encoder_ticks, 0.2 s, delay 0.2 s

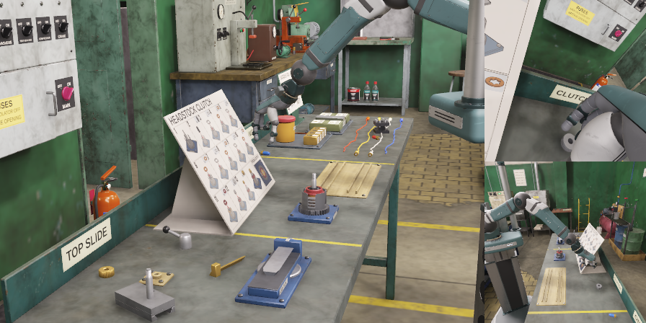R joints -50 58 77 7 19, 490 561 119, -13 16 -98, 82 57 -1, 31, tips 15 15 125, 15 79 126, 6 44 74. Torso joints 778. Base. Camera -1414 890 543, 96 -13 -25, -14 -99 -2
1474,2704,2929,2126,2269,31,15,15,125,15,79,126,6,44,74,778,0,0,2048

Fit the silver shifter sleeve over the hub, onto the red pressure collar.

1518,2889,2667,2201,2265,31,15,14,125,15,79,126,6,44,74,778,0,0,2048
